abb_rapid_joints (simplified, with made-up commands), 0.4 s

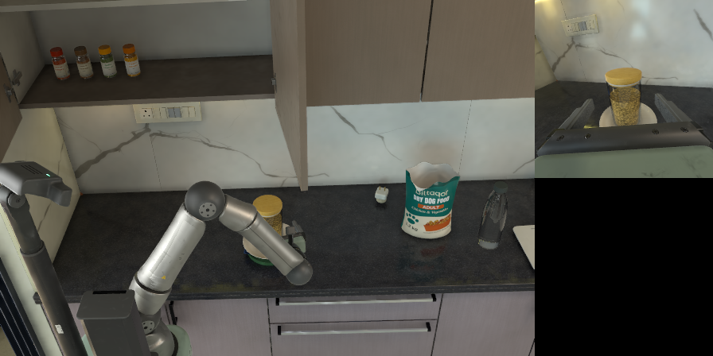R joints 61 32 -17 117 -92 -91 32, 369 -370 178, 95 29 -15, 29 -96 0, 110. Torso joints 424. Camera -1010 -435 1452, 79 5 -61, 2 -100 -5
MoveAbsJ [60.6,31.5,-17.1,117.1,-91.8,-91.4,32.0], v10, fine, tool0;
g_MoveTo 110.0;
Set_torso [423.7];

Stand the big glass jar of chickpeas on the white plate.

MoveAbsJ [61.6,30.5,-17.9,116.8,-93.3,-92.7,33.2], v50, fine, tool0;
